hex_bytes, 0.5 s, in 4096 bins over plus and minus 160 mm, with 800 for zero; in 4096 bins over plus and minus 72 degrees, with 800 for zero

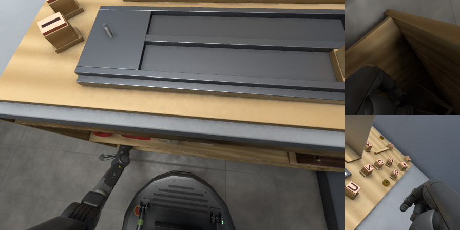R 401 30 59, -4 98 20, -10 -20 97, 25, tips 15 19 125, 15 74 125, 6 43 74, -10 40 66, -22 39 60. L -339 842 190, -1 9 100, 19 -98 9, 0, tips 19 -40 123, 20 -55 126, 6 -50 124, -10 -43 56, -22 -42 51. Base. Head 7 42. Camera 1005, -6 94 33, 100 6 0

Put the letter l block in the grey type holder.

800800800800800800BCF80080080080080080080080080080080080080080080084D7C765E7F37DA828FF88008008007FF8087F07F68107F3800800800800800800800800800800800
